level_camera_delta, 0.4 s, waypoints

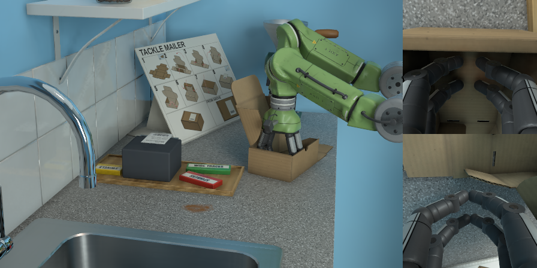R 222 466 1570, -12 98 -15, -52 -20 -83, 0, tips 19 -8 146, 18 5 146, -18 6 146, -18 -6 146. L 204 515 1381, 0 100 0, -84 0 54, 15, tips 18 14 147, 18 -16 147, -18 -16 147, -18 14 147. Base. Camera 532, 0 30 95, 100 -1 0

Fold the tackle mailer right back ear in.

R531536479499500501500t500503499i500496499m500496498r500504498 L501513498500500499501t500501501i500501502m500499501r500502500 B500500500
